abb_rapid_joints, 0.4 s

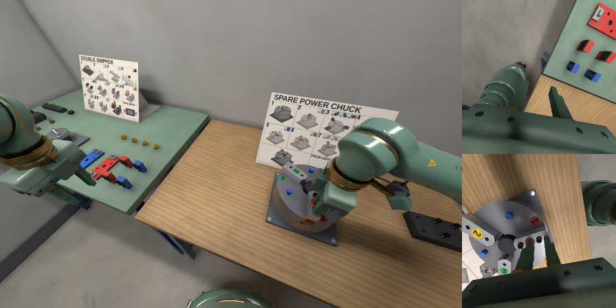R joints 68 57 -60 139 -146 132 145, 336 -225 158, 1 0 -100, -89 45 -1, 21. L joints 107 86 -94 129 132 -115 -19, 348 376 196, -1 0 -100, 99 -17 -1, 42. Torso joints 320. Base. Camera 153 1 537, 69 1 -72, 1 -100 0
T_ROB_R: MoveAbsJ [67.9,57.0,-60.0,138.8,-146.2,132.1,144.9], vmax, fine, tool0;
T_ROB_R: g_MoveTo 20.9;
T_ROB_L: MoveAbsJ [107.0,86.0,-94.3,128.9,131.9,-114.7,-18.7], vmax, fine, tool0;
T_ROB_L: g_MoveTo 41.6;
Set_torso [320.0];
Set_base [0.0,0.0,0.0];

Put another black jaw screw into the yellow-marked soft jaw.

T_ROB_R: MoveAbsJ [66.4,72.1,-56.8,139.3,-136.5,122.5,121.0], vmax, fine, tool0;
T_ROB_R: g_MoveTo 25.9;
T_ROB_L: MoveAbsJ [107.0,86.1,-94.3,128.8,131.9,-114.6,-18.9], vmax, fine, tool0;
